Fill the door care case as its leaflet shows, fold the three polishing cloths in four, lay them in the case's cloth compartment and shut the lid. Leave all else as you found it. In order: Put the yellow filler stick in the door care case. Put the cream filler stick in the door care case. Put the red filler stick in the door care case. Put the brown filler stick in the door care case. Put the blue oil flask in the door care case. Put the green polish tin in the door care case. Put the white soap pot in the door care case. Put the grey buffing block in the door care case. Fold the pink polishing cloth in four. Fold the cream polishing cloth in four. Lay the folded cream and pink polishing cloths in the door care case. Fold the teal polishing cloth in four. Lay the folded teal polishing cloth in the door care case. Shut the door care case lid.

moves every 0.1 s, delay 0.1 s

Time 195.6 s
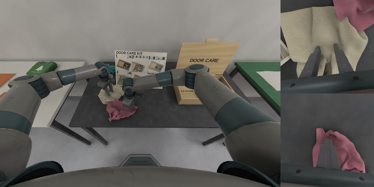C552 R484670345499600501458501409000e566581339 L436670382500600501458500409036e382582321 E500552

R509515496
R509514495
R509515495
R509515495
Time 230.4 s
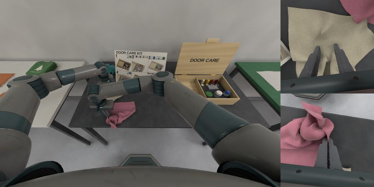C552 R443667328500600502400500500002e527586331 L436670381500600500458500409037e382582319 E500552

R501498487
R500498486 L498512501
R500499487
R500499487
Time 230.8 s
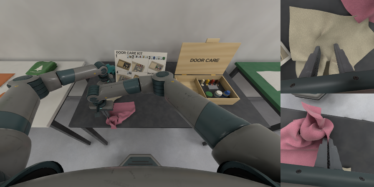C552 R443666327500600502400500501002e527586331 L436670380500600499458500409037e382582319 E500552

hold
hold
hold
hold
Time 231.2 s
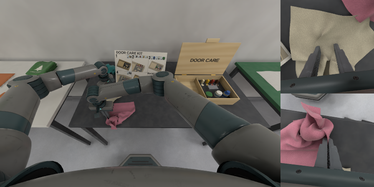C552 R443666326500600502400500500002e527586331 L436670380500600499458499409037e382582319 E500552

L498514502
L498516502
L498518502
R500499490496499500500
L497519501
hold
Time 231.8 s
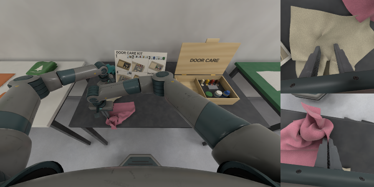C552 R443666327500600502400500500002e527586331 L436670381500600499458500409037e382582320 E500552

hold
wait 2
R500500488
R501499487496500499500
R501499485
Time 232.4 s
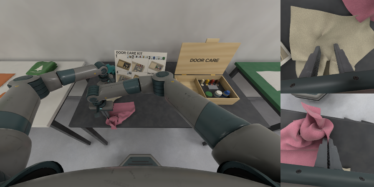C552 R443666327500600502400500500002e527586331 L436670381500600499458500409037e382582320 E500552

R500499484
R500499483
R500499482495500500500
R500498481 L497519502
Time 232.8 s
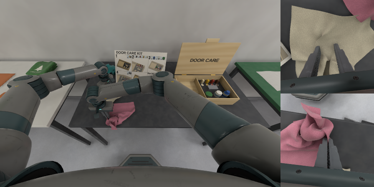C552 R443666326500600502400500500002e527586331 L436670380500600499458499409037e382582319 E500552

R500499481494500499500
R500499482 L497519503
hold
hold
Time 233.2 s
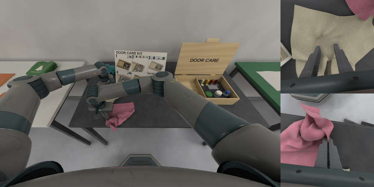C552 R443666324500600501400500501002e526586331 L436670380501600499458499409036e382582320 E500552

R500499486495499500500
hold
hold
R500499484
R500499483
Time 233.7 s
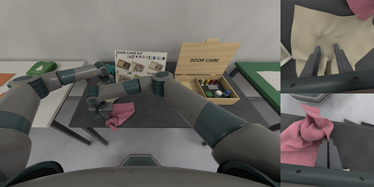C552 R443666324500600501400500500002e527586331 L436670380501600499458499409036e382582319 E500552

R500499483
R500499483
R500499483
R499499484
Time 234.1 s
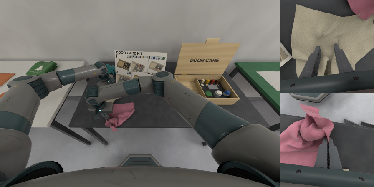C552 R443666323500600501400500500002e527586331 L436670380501600499458499409036e382582319 E500552

R499500484
R500500500500500500500
R501500501
hold
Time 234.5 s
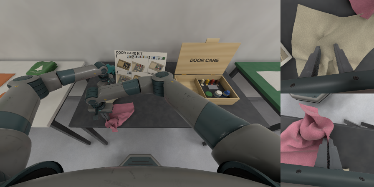C552 R443666323500600502400500500002e526586331 L436670380501600499457500409036e382582319 E500552

hold
hold
hold
R500500496
R500501499497500500500
